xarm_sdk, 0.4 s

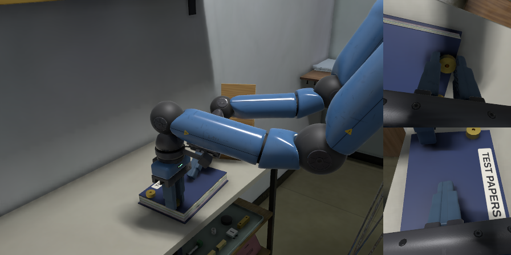R 584 104 849, 17 76 -62, 98 -14 10, 0. L 580 230 848, 0 0 -100, 19 98 0, 22. Base. Camera 271 812 1336, 36 -84 -41, -93 -38 -5
right.set_servo_cartesian([583.7, 104.5, 848.8, 170.5, -50.8, 89.4])
right.set_gripper_position(0)
left.set_servo_cartesian([580.0, 229.7, 847.8, -179.8, 0.1, 168.8])
left.set_gripper_position(203)
base.move(0.0, 0.0, 0.0)

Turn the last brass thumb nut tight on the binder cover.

right.set_servo_cartesian([582.9, 104.8, 842.6, 170.9, -50.1, 89.3])
right.set_gripper_position(4)
left.set_servo_cartesian([581.2, 229.9, 846.5, -179.8, 0.1, 117.8])
left.set_gripper_position(0)
